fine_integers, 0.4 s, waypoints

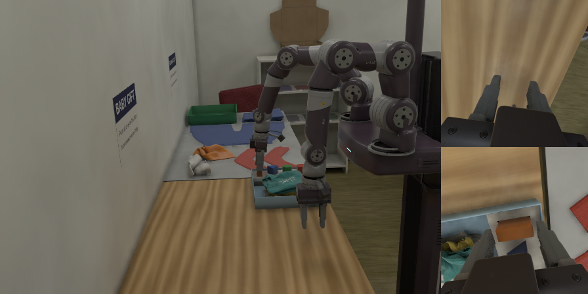R 419 -383 83, 9 0 -100, -1 -100 0, 66. L 297 233 109, 0 1 -100, -100 1 0, 43. Base. Camera 521 1456 734, 3 -96 -29, -100 -2 -5
41876,-38296,8305,31379,-109,1422,6618,29672,23278,10886,-22058,22228,74,4275,0,0,0

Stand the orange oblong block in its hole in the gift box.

41751,-38262,11572,31390,-119,1440,6618,29657,23303,10887,-22062,22228,59,4275,0,-1,-4
